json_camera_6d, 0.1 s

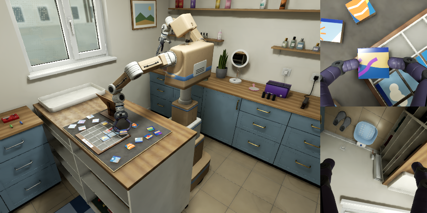R -7 -554 1942, -27 80 54, -32 45 -83, 126, tips 0 -74 146, 0 74 147. L -252 175 1319, 14 99 1, -96 14 -23, 42, tips 0 30 131, 0 -29 131. Base. Camera 1675, 0 -88 -47
{"right": {"position": [-0.007, -0.554, 1.942], "rotation": [0.906, 0.401, -0.136, -0.323, 0.448, -0.834], "gripper": 0.126, "thumb": [0.000, -0.074, 0.146], "index": [0.000, 0.074, 0.147]}, "left": {"position": [-0.252, 0.175, 1.319], "rotation": [0.227, -0.027, -0.973, -0.964, 0.138, -0.229], "gripper": 0.042, "thumb": [0.000, 0.030, 0.131], "index": [0.000, -0.029, 0.131]}, "base": [0.000, 0.000, 0.000]}

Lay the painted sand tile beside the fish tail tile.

{"right": {"position": [-0.007, -0.555, 1.942], "rotation": [0.906, 0.401, -0.135, -0.323, 0.448, -0.834], "gripper": 0.126, "thumb": [0.000, -0.074, 0.146], "index": [0.000, 0.074, 0.147]}, "left": {"position": [-0.305, 0.191, 1.288], "rotation": [-0.080, -0.011, -0.997, -0.996, -0.036, 0.080], "gripper": 0.028, "thumb": [0.000, 0.015, 0.124], "index": [0.000, -0.005, 0.120]}, "base": [0.000, 0.000, 0.000]}
